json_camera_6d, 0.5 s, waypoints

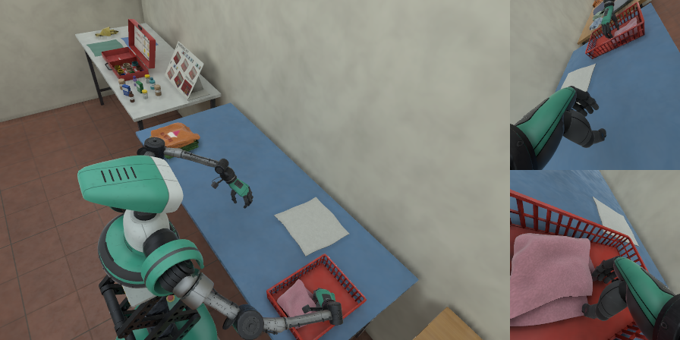R 265 581 1399, -8 70 71, 4 -71 70, 58, tips 15 10 124, 21 83 126, 4 83 125, -13 84 122, -28 85 110. L -73 166 1630, -3 73 68, -90 -31 30, 40, tips 15 -19 125, 21 -75 125, 4 -74 125, -13 -75 122, -27 -77 109. Base. Camera 1395, 7 -71 -70
{"right": {"position": [0.265, 0.581, 1.399], "rotation": [-0.996, -0.084, -0.031, 0.038, -0.710, 0.703], "gripper": 0.058, "thumb": [0.015, 0.010, 0.124], "index": [0.021, 0.083, 0.126], "middle": [0.004, 0.083, 0.125], "ring": [-0.013, 0.084, 0.122], "little": [-0.028, 0.085, 0.110]}, "left": {"position": [-0.073, 0.166, 1.630], "rotation": [-0.432, 0.609, -0.665, -0.901, -0.314, 0.299], "gripper": 0.040, "thumb": [0.015, -0.019, 0.125], "index": [0.021, -0.075, 0.125], "middle": [0.004, -0.074, 0.125], "ring": [-0.013, -0.075, 0.122], "little": [-0.027, -0.077, 0.109]}, "base": [0.000, 0.000, 0.000]}

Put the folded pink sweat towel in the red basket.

{"right": {"position": [0.264, 0.584, 1.402], "rotation": [-0.996, -0.077, -0.035, 0.030, -0.711, 0.702], "gripper": 0.058, "thumb": [0.015, 0.010, 0.124], "index": [0.021, 0.084, 0.126], "middle": [0.004, 0.082, 0.125], "ring": [-0.013, 0.084, 0.122], "little": [-0.028, 0.085, 0.110]}, "left": {"position": [-0.073, 0.166, 1.630], "rotation": [-0.432, 0.609, -0.665, -0.901, -0.314, 0.299], "gripper": 0.040, "thumb": [0.015, -0.019, 0.125], "index": [0.021, -0.074, 0.125], "middle": [0.004, -0.075, 0.125], "ring": [-0.013, -0.075, 0.122], "little": [-0.027, -0.077, 0.109]}, "base": [0.000, 0.000, 0.000]}
